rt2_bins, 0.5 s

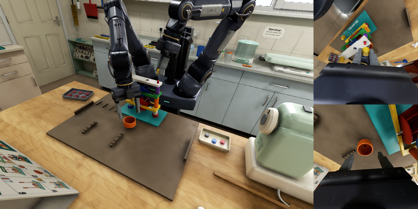R 511 0 93, 13 23 -97, -87 50 0, 74. L 387 78 269, 18 -18 -97, 71 71 0, 23. Base. Camera 935 299 491, -77 -31 -56, -42 90 7

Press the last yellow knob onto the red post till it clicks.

0 128 128 128 128 128 128 84 128 127 122 128 128 128 255 128 128 128
